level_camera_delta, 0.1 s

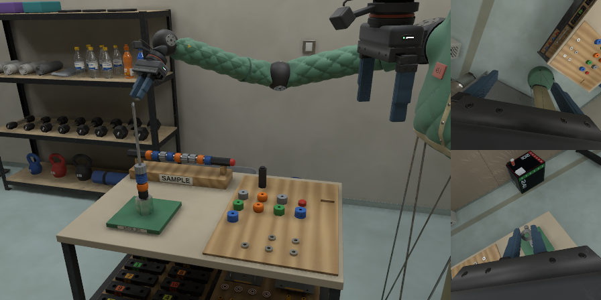R -291 277 1190, -41 71 -58, -82 0 58, 21. L 245 159 589, 0 100 0, -7 0 100, 110. Base. Camera 1503, -1 37 93, 100 2 0

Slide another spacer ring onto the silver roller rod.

R490501485500500500491 L500500499500500500500 B500500500
